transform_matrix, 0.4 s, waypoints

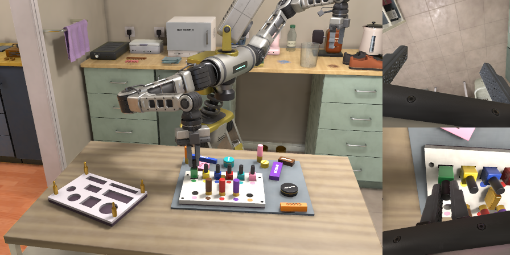R 254 -523 82, 13 -12 -98, 66 75 0, 13. L 381 398 326, 0 0 -100, 0 100 0, 110. Base. Camera 964 -1427 738, -57 71 -42, 79 61 -2
right matrix: -0.736 0.664 0.134 0.254 0.653 0.748 -0.121 -0.523 -0.180 -0.001 -0.984 0.082; gripper: 0.013
left matrix: -1.000 -0.001 0.001 0.381 -0.001 1.000 0.000 0.398 -0.001 0.000 -1.000 0.326; gripper: 0.110
base: 0.000 0.000 0.000

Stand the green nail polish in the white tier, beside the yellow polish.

right matrix: -0.738 0.661 0.136 0.254 0.649 0.751 -0.121 -0.522 -0.182 -0.001 -0.983 0.073; gripper: 0.009
